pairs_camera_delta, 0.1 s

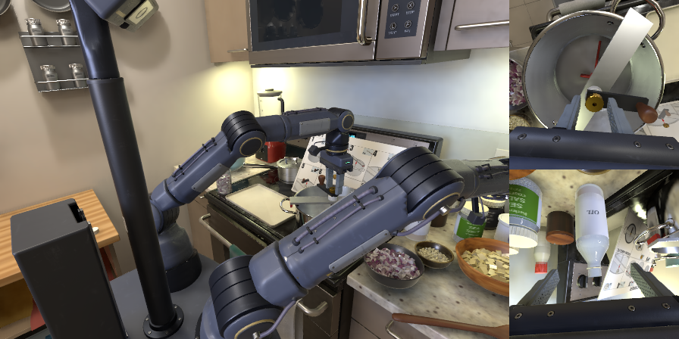R 532 60 800, 5 21 98, -100 4 5, 110. L 259 59 898, 5 93 38, -35 -34 87, 40. Base. Camera 585, -5 -93 -37

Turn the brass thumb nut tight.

R: position x=+0 y=+0 z=+0 | L: position x=+0 y=+0 z=+0 rotation rx=+0.0 ry=+0.1 rz=-0.3 grip=-40 | base forward=+0 left=+0 turn_left=+0.0
